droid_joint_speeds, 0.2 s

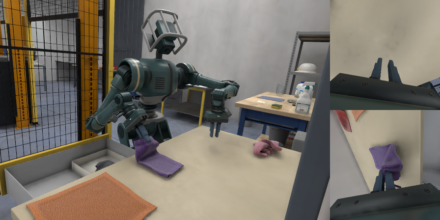R joints -14 28 26 141 -136 85 -92, 384 -327 239, 70 15 -70, -68 -15 -71, 5. L joints 81 27 -88 99 -99 89 -140, 442 70 209, 1 0 -100, -54 -84 -1, 18. Torso joints 377. Base. Camera 1024 -820 568, -72 65 -24, 66 75 8

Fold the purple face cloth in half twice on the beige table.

[0.69, 0.45, -0.50, -0.25, 0.04, 0.72, 0.50, 1.00, 0.00, 0.00, 0.00, 0.00, 0.00, 0.00, 0.00, 0.84, -0.001, 0.000, 0.000, 0.00]
